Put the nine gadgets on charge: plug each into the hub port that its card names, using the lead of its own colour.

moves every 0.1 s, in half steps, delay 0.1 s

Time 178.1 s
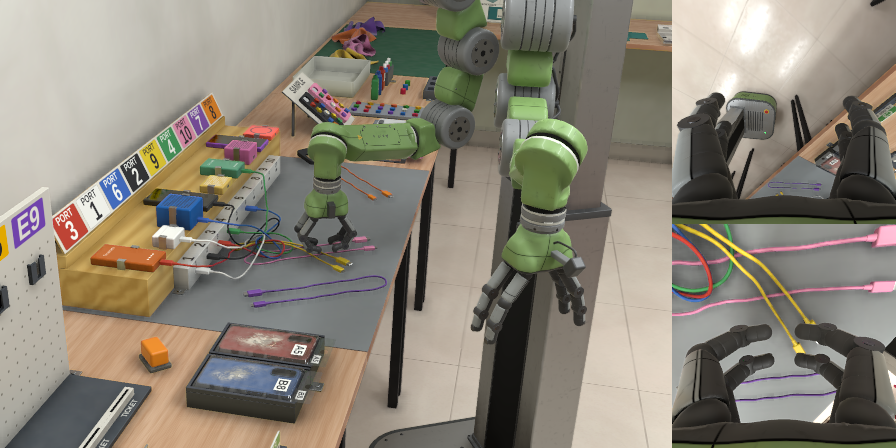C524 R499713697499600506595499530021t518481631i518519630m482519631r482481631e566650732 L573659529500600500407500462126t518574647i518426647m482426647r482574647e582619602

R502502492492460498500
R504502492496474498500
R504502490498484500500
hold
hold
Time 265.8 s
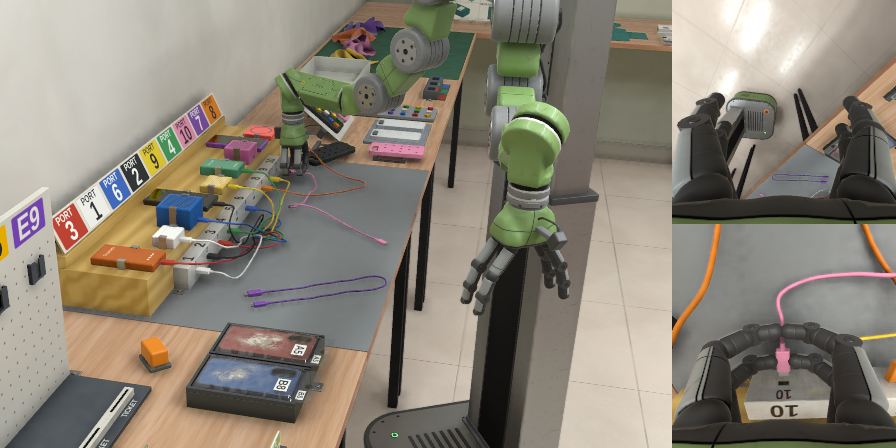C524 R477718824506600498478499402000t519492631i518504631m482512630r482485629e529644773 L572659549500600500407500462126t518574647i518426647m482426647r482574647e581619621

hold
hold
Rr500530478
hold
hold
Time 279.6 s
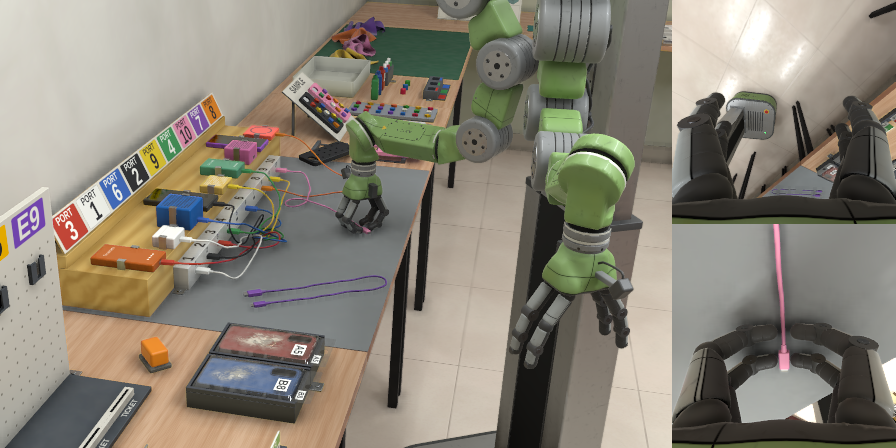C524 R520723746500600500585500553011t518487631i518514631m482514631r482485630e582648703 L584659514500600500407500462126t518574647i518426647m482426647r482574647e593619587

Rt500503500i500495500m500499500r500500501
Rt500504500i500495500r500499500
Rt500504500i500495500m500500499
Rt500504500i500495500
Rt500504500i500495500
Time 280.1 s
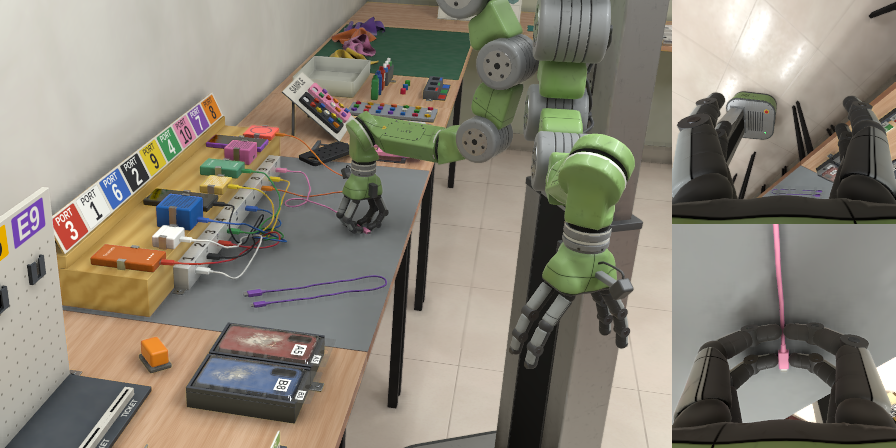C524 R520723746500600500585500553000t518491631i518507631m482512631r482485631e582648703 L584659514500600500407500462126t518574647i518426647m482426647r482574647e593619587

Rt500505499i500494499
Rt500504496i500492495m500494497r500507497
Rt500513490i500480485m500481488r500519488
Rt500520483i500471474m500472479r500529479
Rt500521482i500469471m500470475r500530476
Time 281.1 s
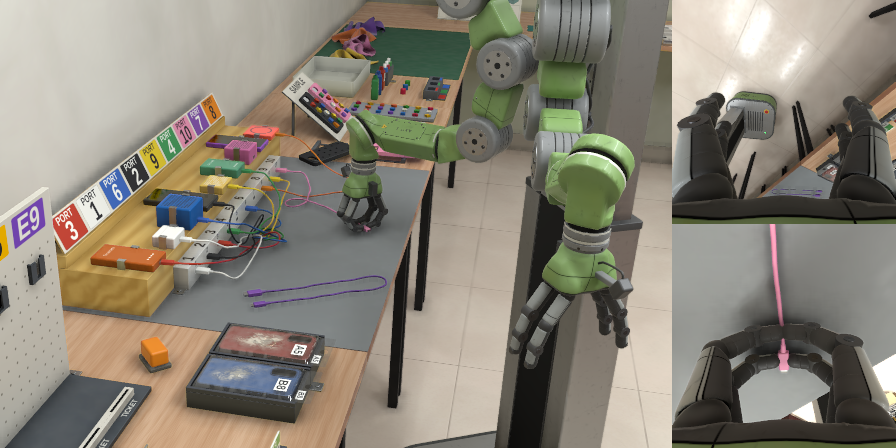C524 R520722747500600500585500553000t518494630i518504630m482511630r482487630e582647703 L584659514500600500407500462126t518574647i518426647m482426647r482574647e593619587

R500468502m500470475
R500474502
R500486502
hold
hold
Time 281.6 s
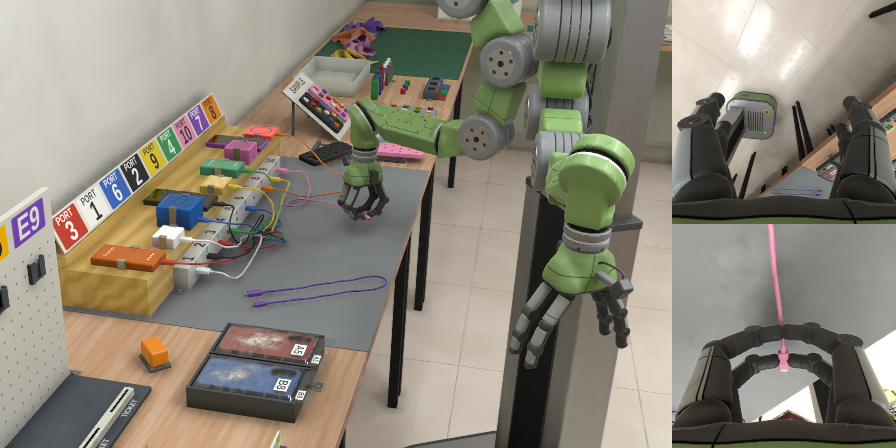C524 R520715747500600500585500553000t518494630i518504630m482511630r482487630e583646703 L584659514500600500407500462126t518574647i518426647m482426647r482574647e593619587

B501499500
B507493500
B517483500
B527473500
B532468500
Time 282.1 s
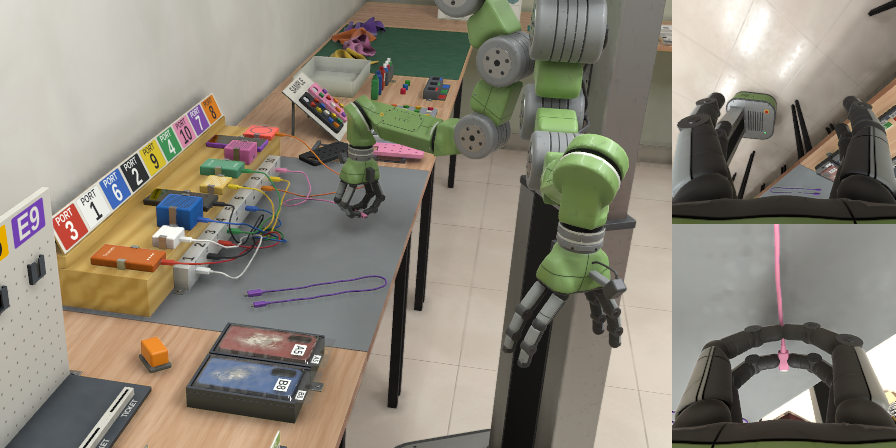C524 R517714749499600500585501553000t518494630i518504630m482511630r482487630e579646705 L580659516499600500407499462126t518574647i518426647m482426647r482574647e590619589

B529470500
R494502502 B520480500
hold
hold
hold
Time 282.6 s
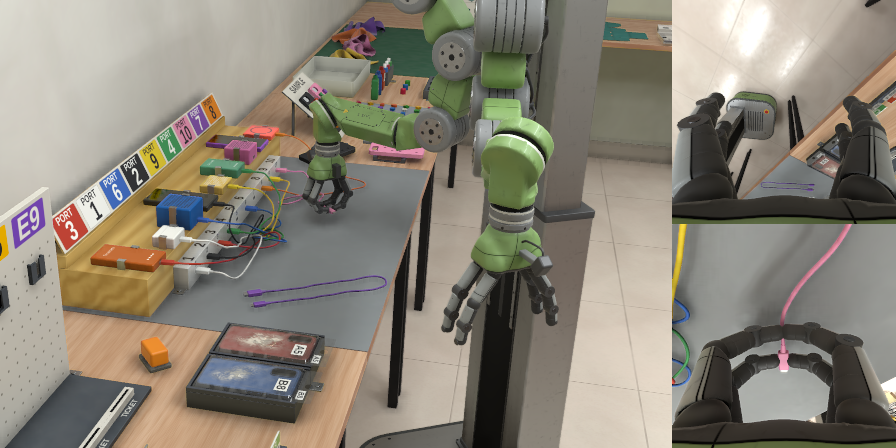C524 R500716758501600499585500553000t518494630i518504630m482511630r482487630e564646713 L563658526501600499407501462126t518574647i518426647m482426647r482574647e575619597

hold
hold
hold
hold
hold
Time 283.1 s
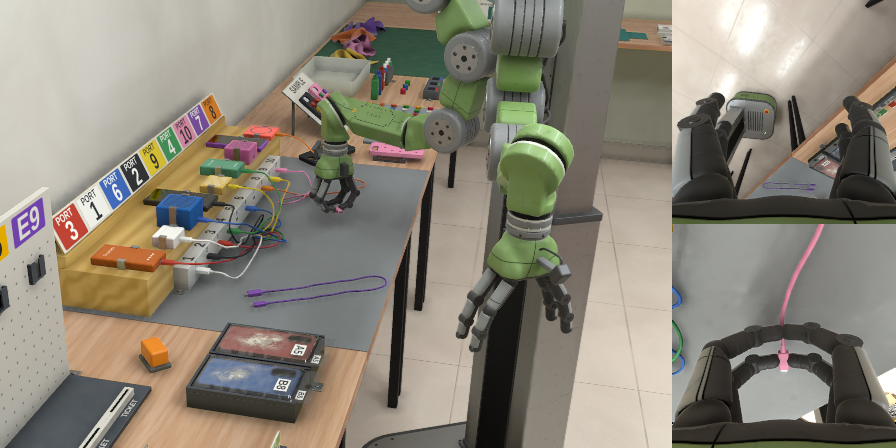C524 R503715756500600500585500553000t518494630i518504630m482511630r482487630e565646712 L566659524500600500407500462126t518574647i518426647m482426647r482574647e576619597

hold
hold
hold
hold
hold
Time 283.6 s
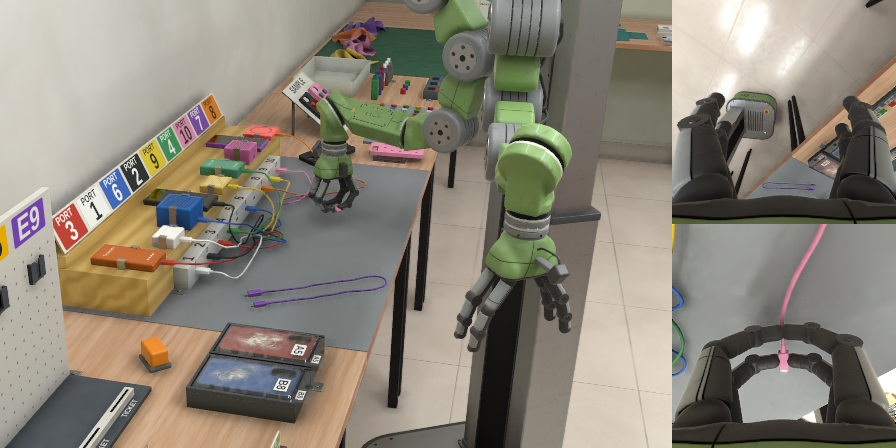C524 R503715756500600500585500553000t518494630i518504630m482511630r482487630e565646712 L566659524500600500407500462126t518574647i518426647m482426647r482574647e575619597

R496490504500508500500
R496476506500518500500
R494464510500530500500
R488462516500542500500
R481464526500552500500
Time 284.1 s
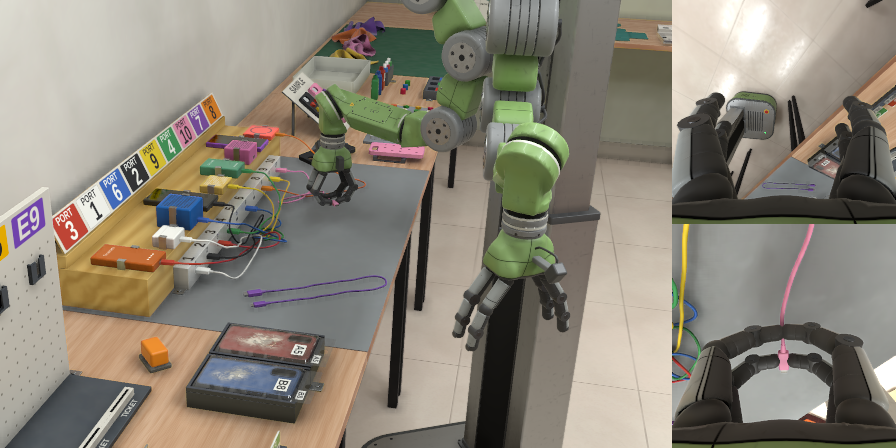C524 R501709758500600500592500539000t518494630i518504630m482511630r482487630e564645713 L566659524500600500407500462126t518574647i518426647m482426647r482574647e575619597

R475470535500560500500
R469478539500566500500
R469484541500568500500
R471490539500566500500
R473492537502566498500
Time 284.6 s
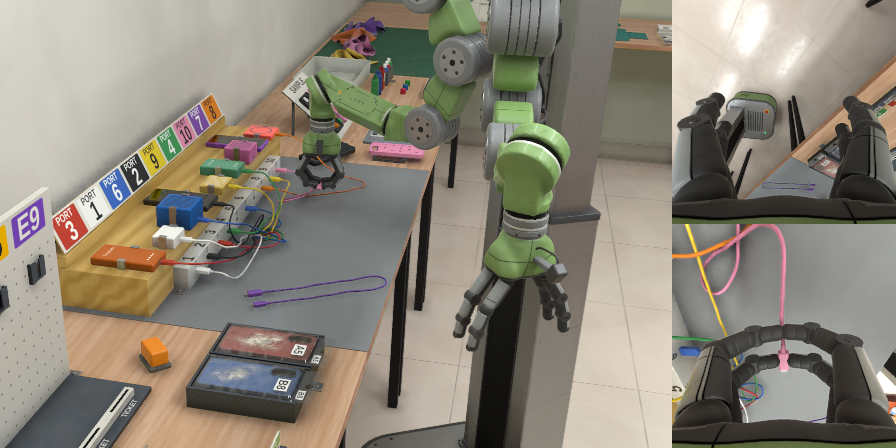C524 R494703766500600500599500483000t518494630i518504630m482511630r482487630e556646719 L566659524500600500407500462126t518574647i518426647m482426647r482574647e575619597

R475492537502568498500
R477492539502568500500
R477492539502566500500
R479494539500566500500
R481492542500568498500
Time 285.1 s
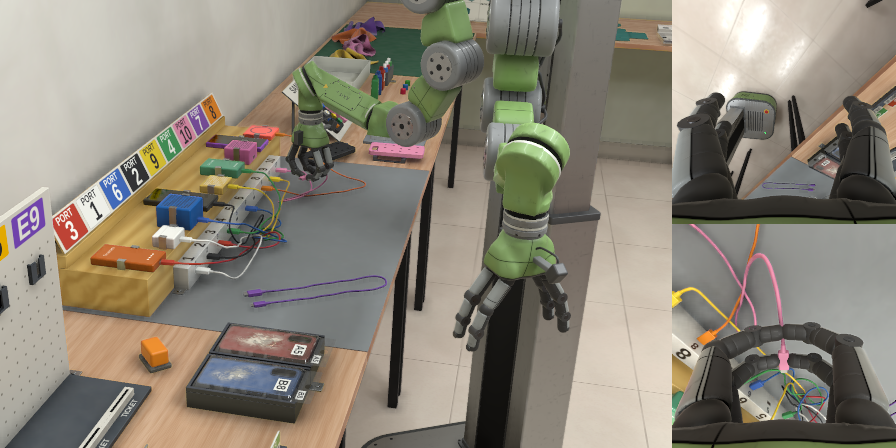C524 R488701776501600501572500430000t518494630i518504630m482511630r482487630e546648726 L566659524500600500407500462126t518574647i518426647m482426647r482574647e575619597

R483492544500568498500
R485490546502568498500
R487490548502568500500
R483492550500566500500
R473492553500564500500
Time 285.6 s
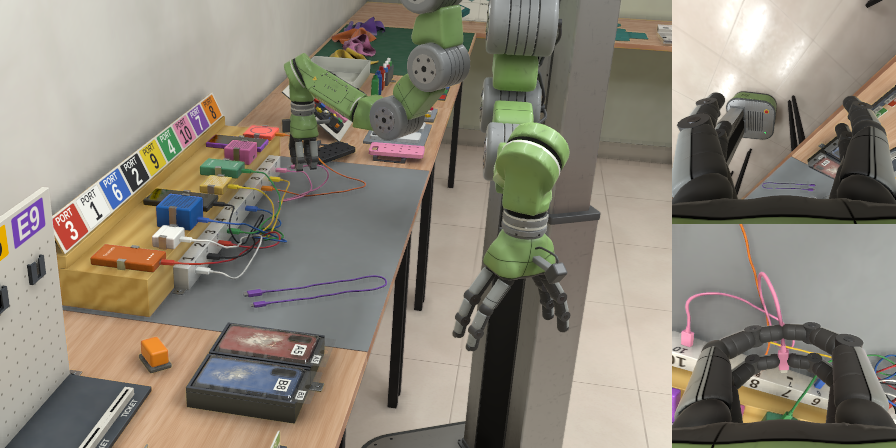C524 R483699788503600500518499402000t518494630i518504630m482511630r482487630e538647735 L566659524500600500407500462126t518574647i518426647m482426647r482574647e575619597

R455496551500558500500
R439498545500546500500
R435502534500526500500
R441502523
R456502513
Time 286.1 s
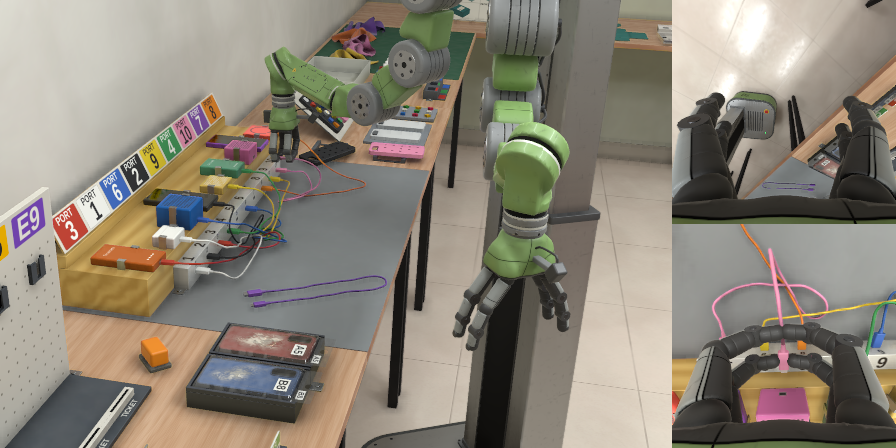C524 R470699799504600498479498402000t518494630i518504630m482511630r482487630e525643747 L566659524500600500407500462126t518574647i518426647m482426647r482574647e575619597

R470500507
R488500502
hold
hold
R502498500
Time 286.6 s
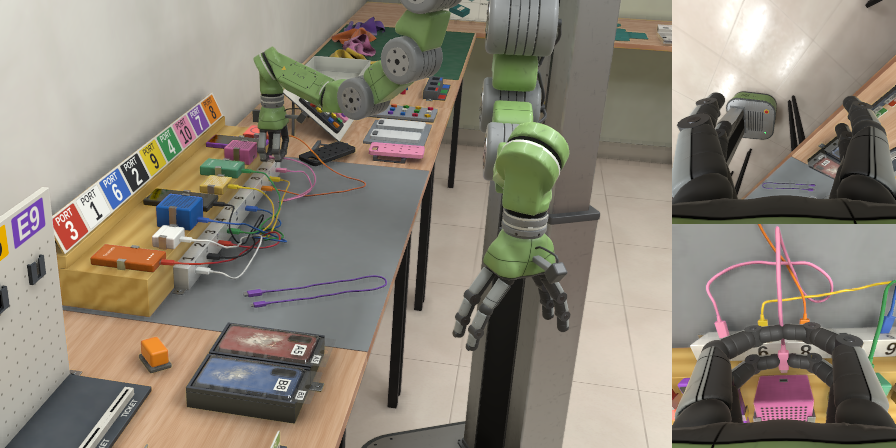C524 R464700801503600498479499402000t518494630i518504630m482511630r482487630e519640751 L566659524500600500407500462126t518574647i518426647m482426647r482574647e575619597

hold
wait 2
R500502502
R496504502
R490502504
R488500504
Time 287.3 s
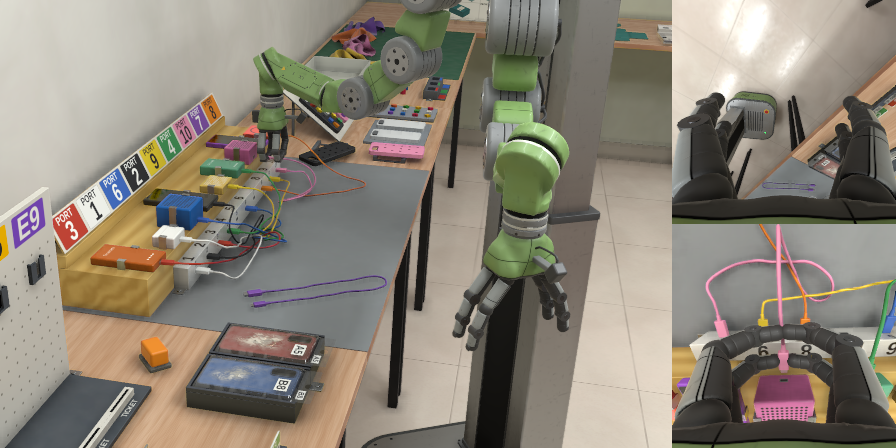C524 R463700801503600498479499402000t518494630i518504630m482511630r482487630e519640751 L566659524500600500407500462126t518574647i518426647m482426647r482574647e575619597

R488498504
R492500502
R492498502
R492498502
R490498502
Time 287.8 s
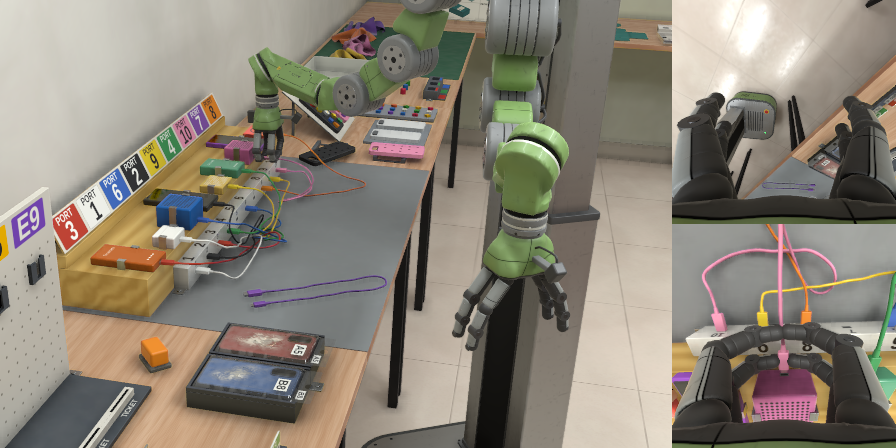C524 R460700802503600498479499402000t518494630i518504630m482511630r482487630e517639752 L566659524500600500407500462126t518574647i518426647m482426647r482574647e575619597

R488498502
R486498502
R482498504500500500500
R480498504
R478498505
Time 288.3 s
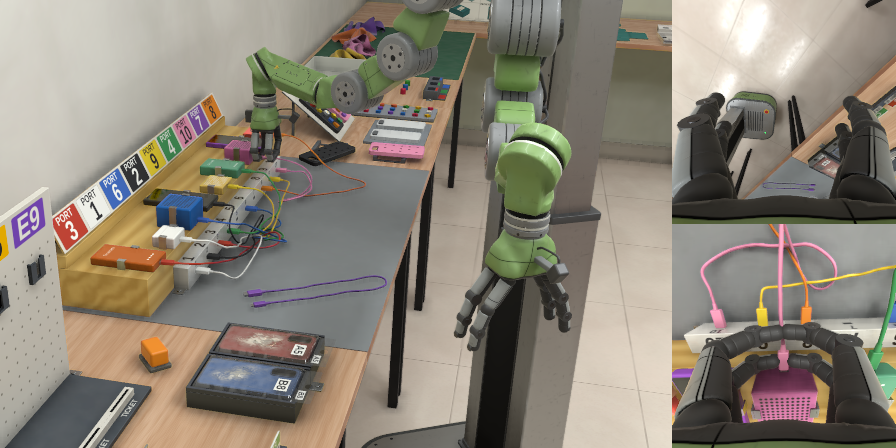C524 R459700802503600498479499402000t518494630i518504630m482511630r482487630e515638753 L566659524500600500407500462126t518574647i518426647m482426647r482574647e575619597

R484498504r500530476
hold
R490498504
R496498502
R498498500
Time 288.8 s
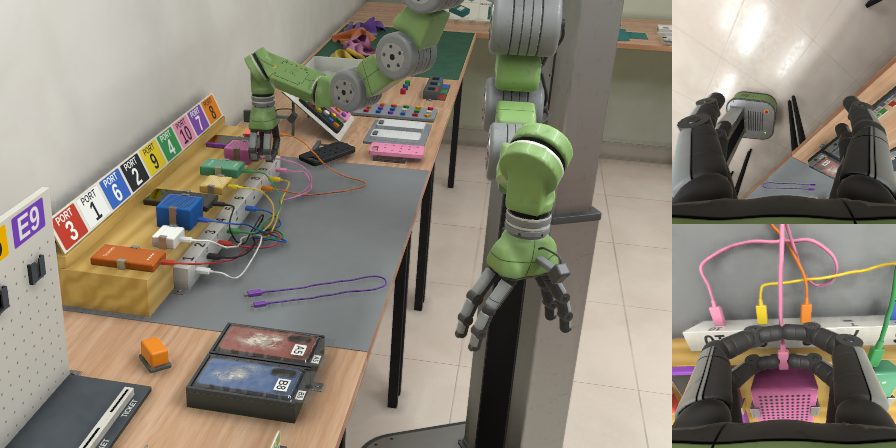C524 R458700802503600498479499402000t518494630i518504630m482511630r482487630e514637754 L566659524500600500407500462126t518574647i518426647m482426647r482574647e575619597

hold
hold
hold
Rt501519484i500471474m500471476r500530477
Rt501513489i500479482m500478483r500523484
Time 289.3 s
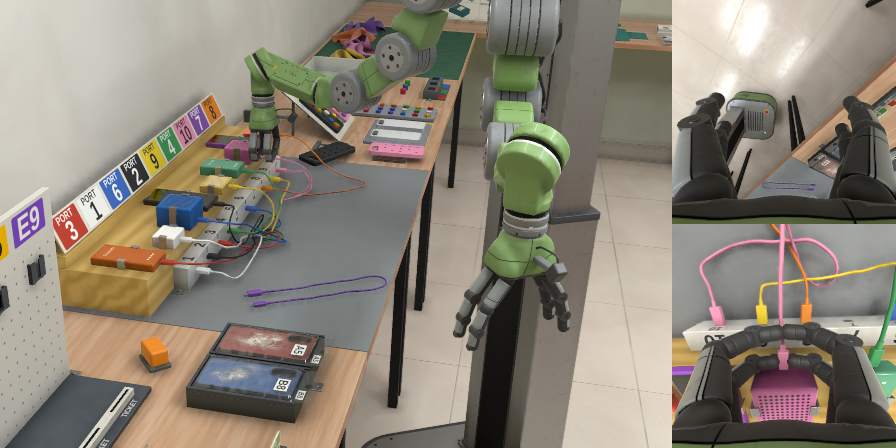C524 R458700802503600498479499402000t518494630i518504630m482511630r482487630e515638753 L566659524500600500407500462126t518574647i518426647m482426647r482574647e575619597

Rt500499497i500498495m500494495r500508495
Rt500488501i500513500m500507500r500495500
Rt500488501i500514500m500509501r500493501
Rt500488501i500515501m500510501r500493501
Rt500496500i500507501m500505501
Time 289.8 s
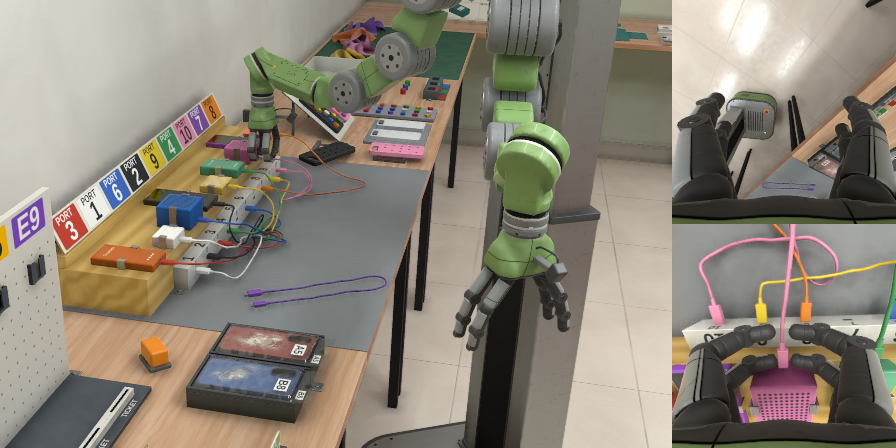C524 R457700802503600498479499402017t518483631i518515630m482516630r482483630e514638753 L566659524500600500407500462126t518574647i518426647m482426647r482574647e575619597

R502498502r500499500
R504494502t500499500i500501500m500501500r500499500
R510484500t500499500i500501500r500499500
R518472498m500501500
R538466493
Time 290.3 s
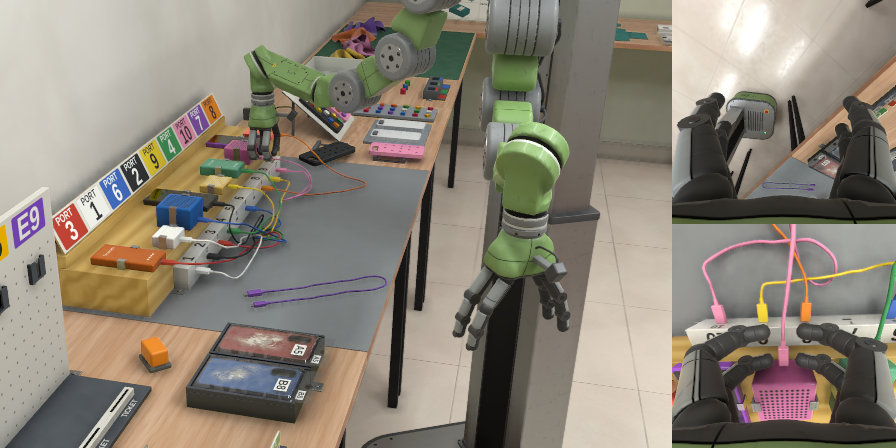C524 R458698802503600498479499402025t518479630i518521630m482520631r482480631e515637753 L566659524500600500407500462126t518574647i518426647m482426647r482574647e575619597

R558466487
R579474472
R591484456500498500500
R576504428500494498500
R550518403500492498500
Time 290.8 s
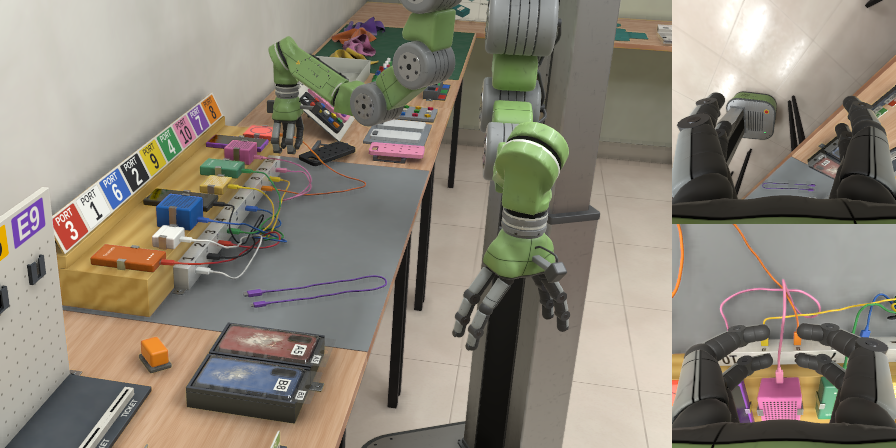C524 R475692795502600499480499402025t518479630i518521630m482521631r482479631e527642745 L566659524500600500407500462126t518574647i518426647m482426647r482574647e575619597

R521528389500490498500
R505532386498488500500
R493528386498486500500
R489524386498486500500
R485516384498486500500
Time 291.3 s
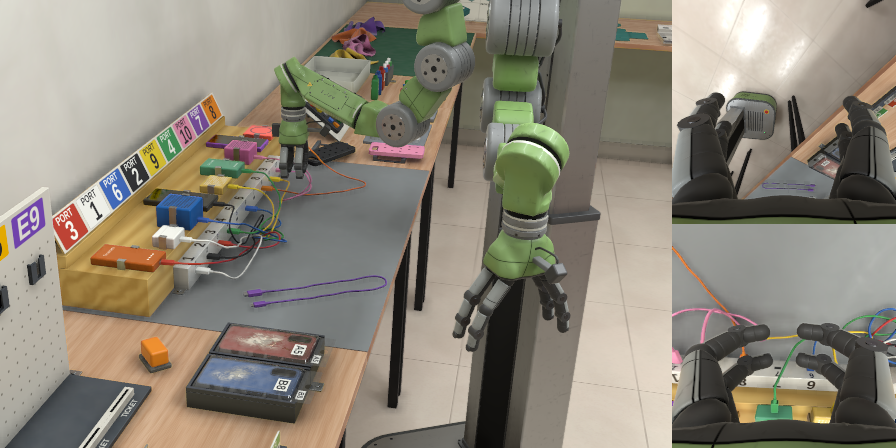C524 R478699763503600500491500400025t518479630i518521630m482521631r482479631e543649727 L566659524500600500407500462126t518574647i518426647m482426647r482574647e575619597

R485512386498484502500
R483508386498484502500
R481506384498484502500
R477502385498484502500
R477500385498482502500
